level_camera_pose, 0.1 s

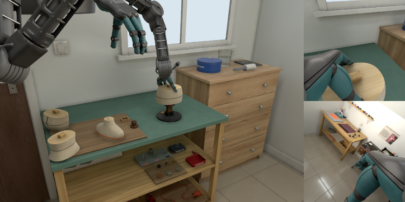R -67 96 636, 5 100 5, 77 0 -64, 96, tips 15 -12 123, 21 106 124, 4 106 125, -13 107 122. L 107 452 1322, 43 87 24, 51 -1 -86, 96, tips 15 16 121, 22 -107 123, 4 -107 125, -13 -106 122. Base. Camera 649, 0 38 93, 100 1 0
R483524409505600505577500436096t500500500i500500500m500500500r500500500 L527613581543587524551499414096t500500500i500500500m500500500r500500500 B500500500

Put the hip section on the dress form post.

L527613580544586524550499414094t497472503i496526505m503516501r502509502
